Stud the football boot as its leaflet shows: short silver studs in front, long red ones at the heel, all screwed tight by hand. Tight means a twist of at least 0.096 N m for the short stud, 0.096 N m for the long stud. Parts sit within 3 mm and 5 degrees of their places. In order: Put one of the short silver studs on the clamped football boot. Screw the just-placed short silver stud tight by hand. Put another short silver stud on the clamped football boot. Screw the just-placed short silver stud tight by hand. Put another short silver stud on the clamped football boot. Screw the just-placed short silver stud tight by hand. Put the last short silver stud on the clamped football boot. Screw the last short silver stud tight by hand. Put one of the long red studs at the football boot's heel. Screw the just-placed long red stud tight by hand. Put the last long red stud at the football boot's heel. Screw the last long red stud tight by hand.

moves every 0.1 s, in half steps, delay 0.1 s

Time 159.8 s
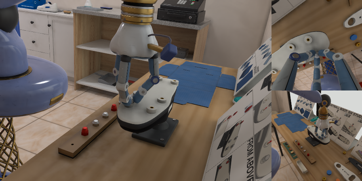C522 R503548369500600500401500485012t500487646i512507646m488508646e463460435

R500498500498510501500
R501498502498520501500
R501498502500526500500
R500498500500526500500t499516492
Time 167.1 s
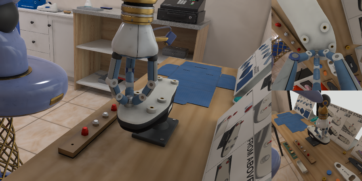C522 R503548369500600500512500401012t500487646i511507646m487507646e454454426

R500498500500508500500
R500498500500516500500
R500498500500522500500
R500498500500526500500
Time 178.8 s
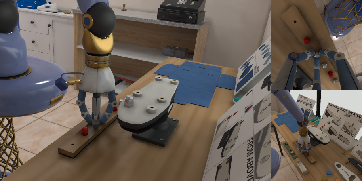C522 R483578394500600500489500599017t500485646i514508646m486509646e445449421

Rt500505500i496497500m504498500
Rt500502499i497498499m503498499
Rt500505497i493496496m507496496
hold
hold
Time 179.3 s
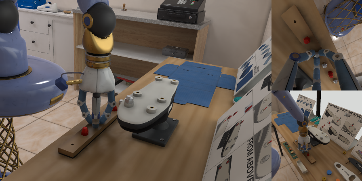C522 R483578394500600500489500599013t500487646i512507647m487507646e445449422

R500492500
R500480500500498500500
R502460499500486500500
R500442500500472500500
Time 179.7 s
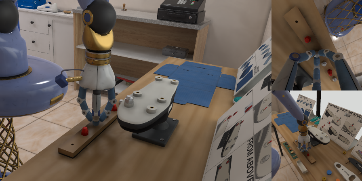C522 R483575394500600500487500599012t500487646i512507646m487507646e443448422

R500422500500468500500
R500408500501466502500
R502402499501466502500
R503402497500466500500
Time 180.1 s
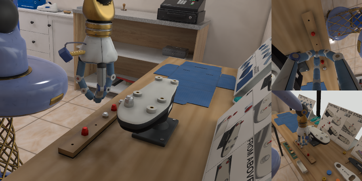C522 R483558394500600500463500593012t500487646i512507646m487507646e432443425

R513408487500466500500
R526418474501466502500
R547444457501466502500
R565472443501466502500
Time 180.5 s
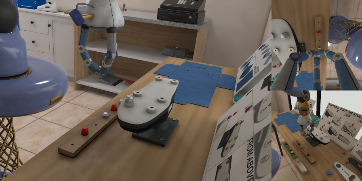C522 R487539390500600499441501581012t500487646i512507646m488507646e423440428

R568492438501468502500
R565500440500470500500e561528454
R566504439499468498500e541534423
R570506434499468498500e528544391
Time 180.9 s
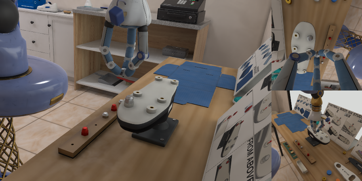C522 R501537378499600500424499564012t500487646i512507646m488507646e436445420

R564506439502466499500e515552381
R551506452500466497500e504554389
R535508467499478496500e499544422
R519510482
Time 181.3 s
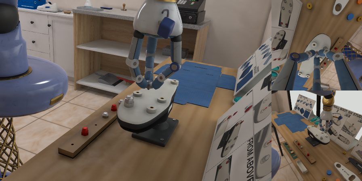C522 R513538366499600500410499544012t500487646i512507646m487507646e440456397

R508508494500498497500
hold
hold
hold
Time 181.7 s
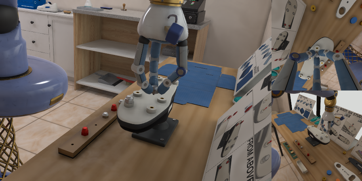C522 R515539364500600500410500543012t500487646i512507646m487507646e440459392

R500516500
R499532498
R499532498
R498524501
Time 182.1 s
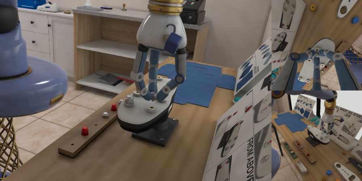C522 R515544364500600500410500543012t500487646i512507646m487507646e441460391

R500516500
R500510500
R498506501
hold
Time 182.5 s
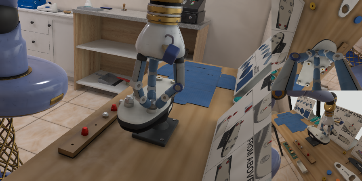C522 R515547364500600500410500543012t500487646i512507646m488507646e441461390

hold
R501500502
R502500499
R500500497500502500500
R499500498500516500500
R500502500500536500500
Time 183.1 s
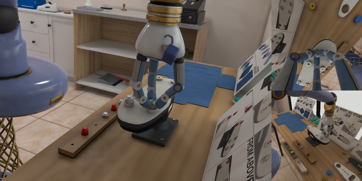C522 R515547364500600500410500544013t500487646i512507646m487507646e441461390

R500502500498568501500
R500500500498596501500
R500502500500608500500
R500502500500610500500
